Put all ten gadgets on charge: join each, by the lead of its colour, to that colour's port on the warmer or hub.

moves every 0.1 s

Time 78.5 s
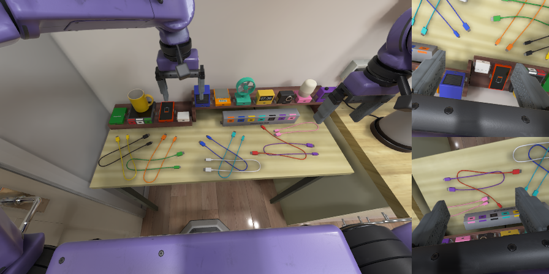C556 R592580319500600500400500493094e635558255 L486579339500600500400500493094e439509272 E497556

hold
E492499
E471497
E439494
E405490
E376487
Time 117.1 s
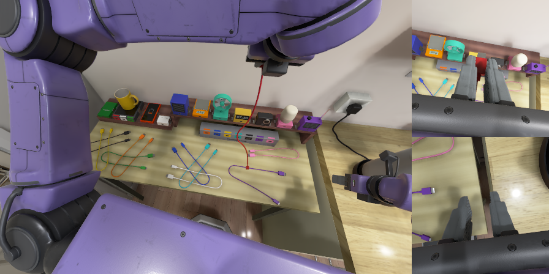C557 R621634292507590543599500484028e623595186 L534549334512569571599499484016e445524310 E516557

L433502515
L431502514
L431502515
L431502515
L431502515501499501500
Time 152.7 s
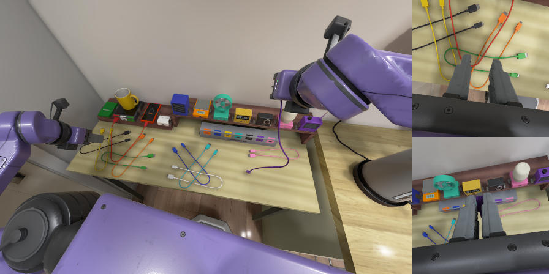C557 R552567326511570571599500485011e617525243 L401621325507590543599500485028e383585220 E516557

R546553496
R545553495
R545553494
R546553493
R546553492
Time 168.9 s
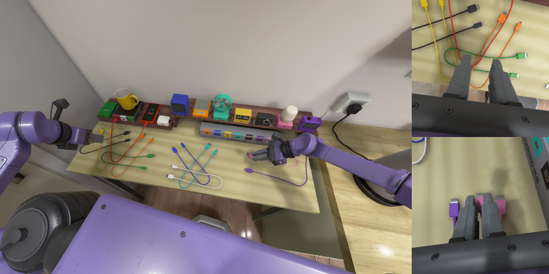C557 R556656325430570514520500598011e629578253 L401621326507590543599500485028e383585220 E516557

R512483503500524501500
R514484504500524501500
R516484503500524501500
R517485503500524500500
R518486502501524500500
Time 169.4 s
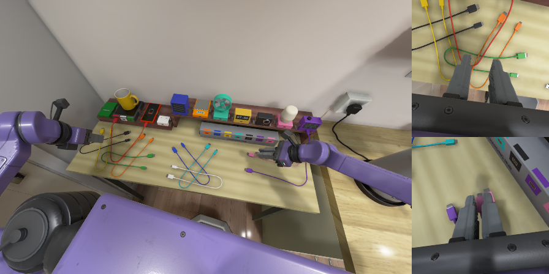C557 R562649326439570537552500586011e633573243 L401621326507590543599500485028e383585220 E516557

R518486502501524500500e504476484
R519487501500524501500e503473487
R519487500500523501500e500470492
R519488499500523501500e502482486
R518488498500523501500e504498479
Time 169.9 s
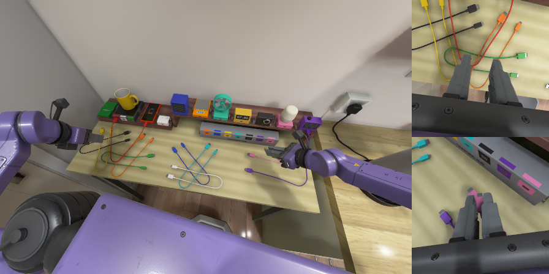C557 R570644326454569555576500565011e635562237 L401621325507590543599500485028e383585220 E516557

R519488499500524501500
R521487502501524501500
R522487503501525500500
R522487505501525500500
R521488506501525500500
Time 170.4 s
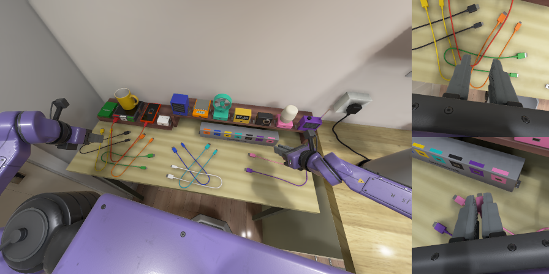C557 R578639327474569568594500535011e637568228 L401621326507590543599500485028e382585220 E516557

R520488508501524500500
R520489509500524500500
R519489513500524500500
R518491516500524500500
R515494521501522500500
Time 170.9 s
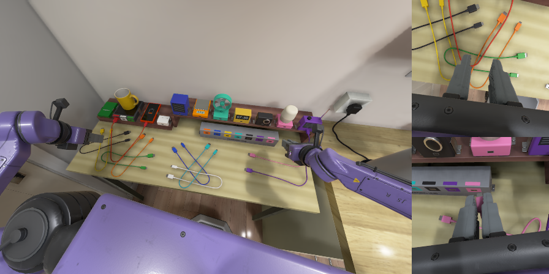C557 R586635332498568573600500502011e636568230 L401621326507590543599500485028e382585220 E516557

R511498524501518500500
R508500524501514500500
R505502520500510500500
R503502513
R502501508500503499500
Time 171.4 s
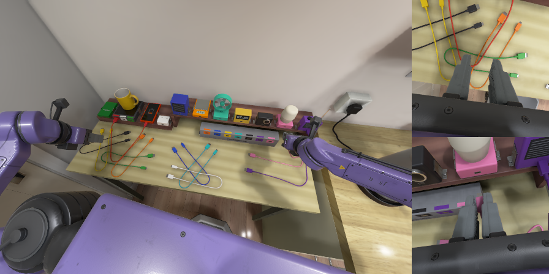C557 R589635340510568573599501485011e634567240 L401621325507590543599500485028e383585220 E516557

hold
hold
hold
hold
R501500505
R502500510
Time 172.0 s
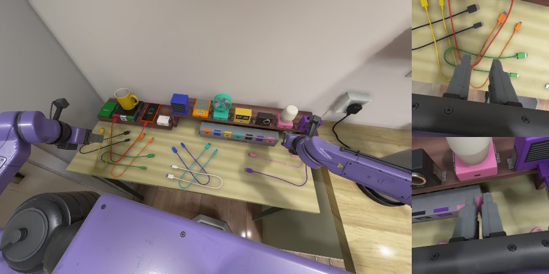C557 R589635341511568573599500485011e634567242 L401621326507590543599500485028e383585220 E516557

R503500514
R503501515
R503501514
R502500512
R502500509
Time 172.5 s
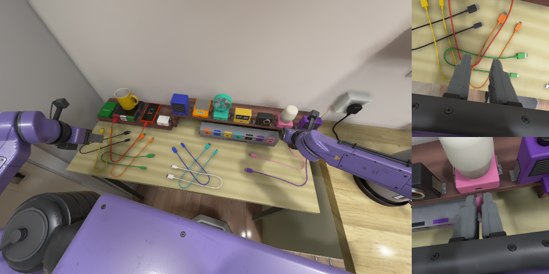C557 R590635347511568573599500485011e632567246 L401621325507590543599500485028e383585220 E516557

R502500508
R501500507
R501500507
R501500509501500500500
R502500512
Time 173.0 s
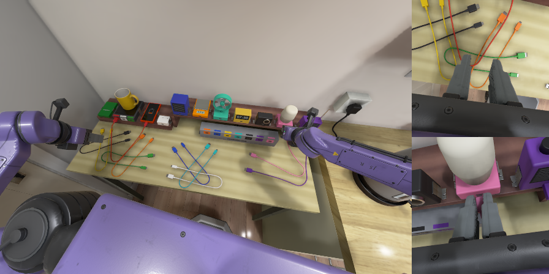C556 R590635350511568573599500485011e632567248 L401620326507590543599500485028e383585221 E516557

R503500514
R503500516502500500500
R503501515504500499500 L500501502
R503501515506500499500
R503501515507500499500
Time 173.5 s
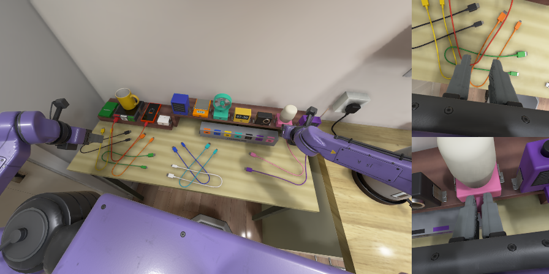C556 R591636352511567574599500485011e631567251 L401620326507590544599500485028e383585222 E516557

hold
L500502505
hold
hold
hold
R501500508500500500500
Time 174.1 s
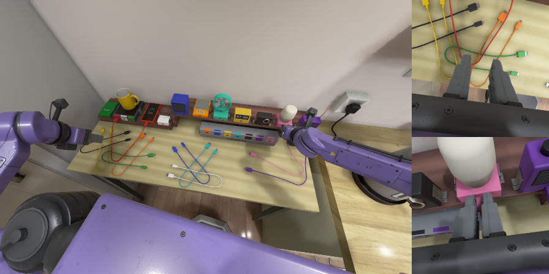C556 R590636352511565575599500485011e631568251 L401620326507590544599500485028e383585222 E516557

R500500502497500500500
R500500500497500500500 L501502505
R500500500498500500517 L501501503
hold
hold
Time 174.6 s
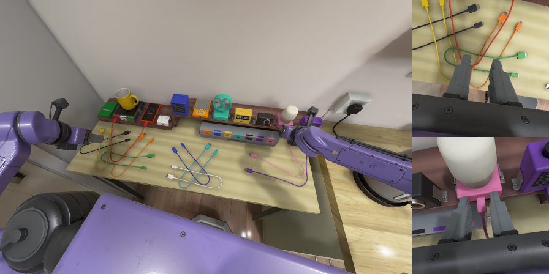C557 R590635350511568572599500485028e631566248 L401621325507590543599500485028e383585220 E516557

hold
R500498499
R500492495
R499485490500498500500
R496482479500493500500
